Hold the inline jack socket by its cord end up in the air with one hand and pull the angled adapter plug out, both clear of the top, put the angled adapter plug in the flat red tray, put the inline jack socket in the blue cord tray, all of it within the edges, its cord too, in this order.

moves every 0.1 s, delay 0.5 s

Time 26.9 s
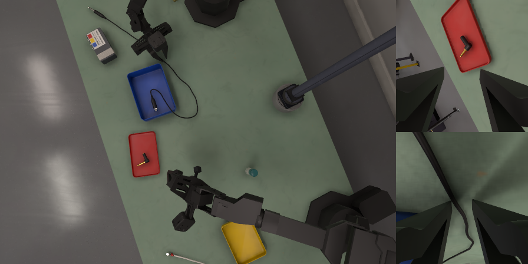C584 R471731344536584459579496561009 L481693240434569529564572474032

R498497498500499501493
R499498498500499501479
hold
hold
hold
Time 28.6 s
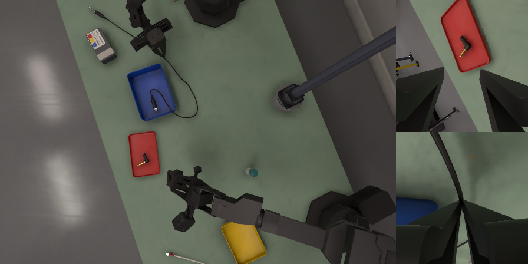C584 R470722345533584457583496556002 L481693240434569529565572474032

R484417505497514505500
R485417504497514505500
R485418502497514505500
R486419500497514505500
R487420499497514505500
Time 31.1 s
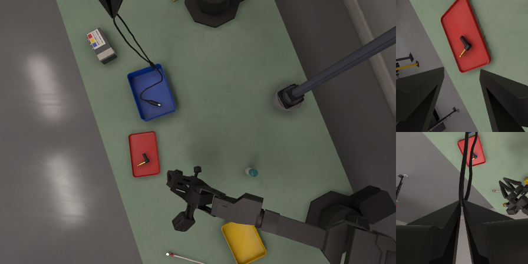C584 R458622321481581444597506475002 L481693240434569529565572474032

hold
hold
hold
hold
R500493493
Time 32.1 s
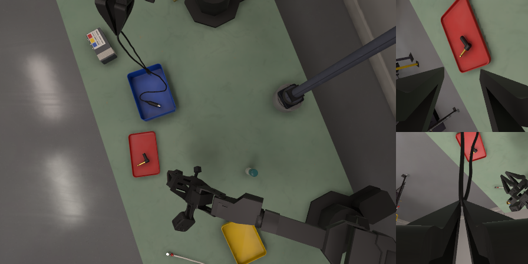C584 R459622315478580444596507473002 L481693240434569529565572474032

R507518482
R519522503
R526524524499500501500
R527519539
R522521546
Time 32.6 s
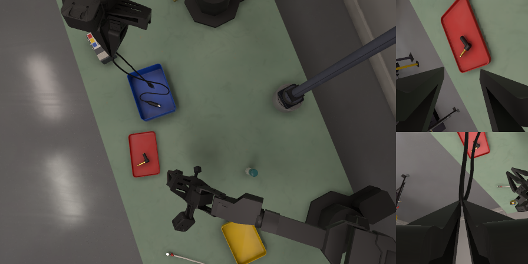C584 R455628303478581445596507472002 L481693240434569529565572474032

R516525548498500501500
R510530546499501501500
R505535542
R499539533500501500500
R491542524500501499500
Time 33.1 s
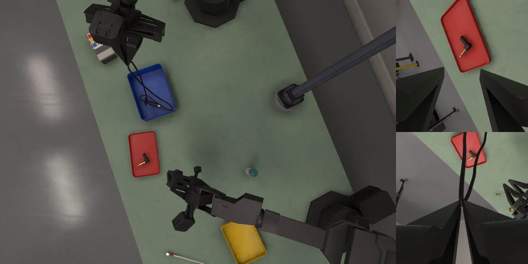C584 R463641309479581446596507473002 L481693240434569529565572474032

R481542513500501499500
R475540501500501499500
R475534483
R479530467
R483525455499500501500
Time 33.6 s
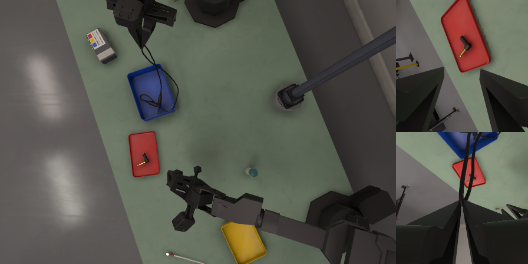C584 R464658324479583448596507473002 L481693240434569529565572474032

R487519447
R491515442498498502500
R495513442
R500513443
R504512443
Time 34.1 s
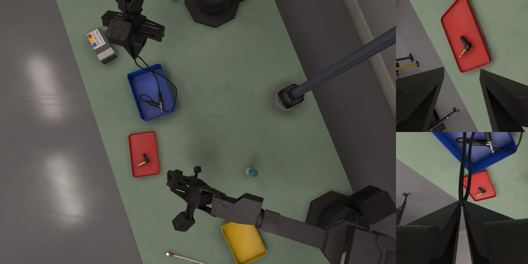C584 R455675318481584450596505472002 L481693240434569529565572474032

R507513444
R509515447
R513522461498499501500
R518527478
R520528500499500501500
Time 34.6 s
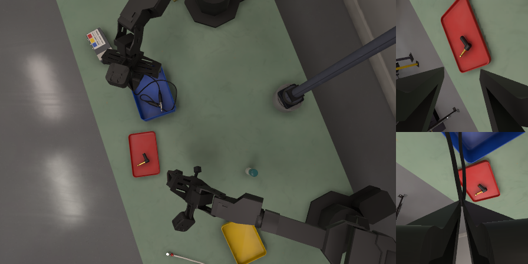C584 R454685298481585450596505473002 L481693240434569529565572474032

R522530520499500500500
R519525535500500500500
R515513543
R511508547
R506509550497501501500
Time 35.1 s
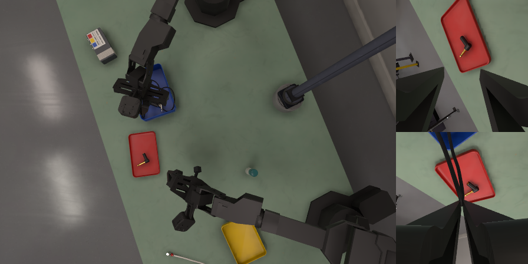C584 R459697285481585450596505473002 L481693240434569529565572474032

R496514548
R487519545499502500500
R478523540
R474523536499502499500
R476519528499502499500
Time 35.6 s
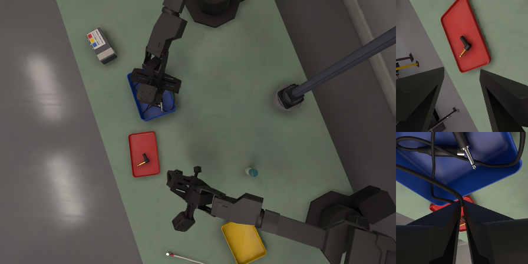C584 R466709302483586453597505474002 L481693240434569529565572474032

R481517521500503499500
R488510512
hold
hold
hold
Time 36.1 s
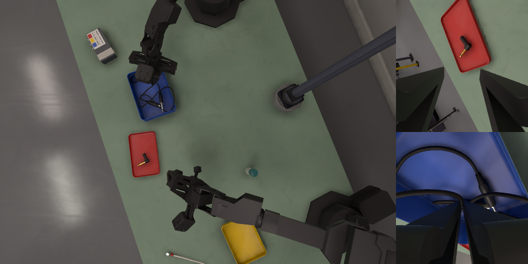C584 R460720318484587453597505475002 L481693240434569529565572474032

R497493497498500501500
hold
hold
hold
R496493497498500502520
hold
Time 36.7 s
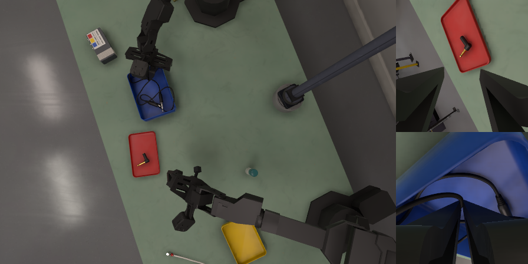C584 R458723321484587454596504474002 L481693240434569529565572474032

hold
hold
hold
hold
hold
R497488499499501501500
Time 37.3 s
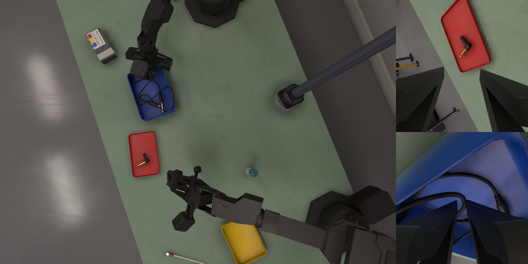C584 R458723321484587454596504474017 L481693240434569529565572474032

R498480501
R499466501498502502500
R499452498496504504506
R506450492495512504500
R517456485495520503500
R527468479496526502500
R532478477496528502500
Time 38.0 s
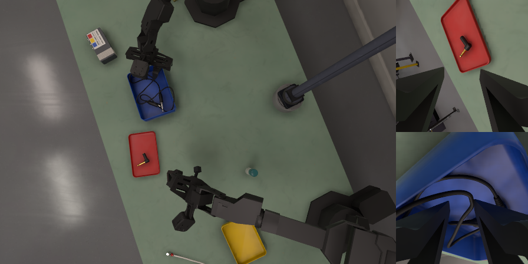C584 R459722322485588455596503473022 L481693240434569529565572474032

R530484478496527503500
R525486480496523504500
R516487483497515504500
hold
hold
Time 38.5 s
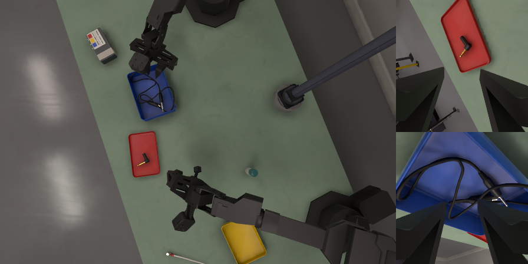C584 R465711320475588459585500447028 L481693240434569529565572474032

hold
R493498491499504498491
R487505488501509495500
R480514486504514491500
R474519485506517489500
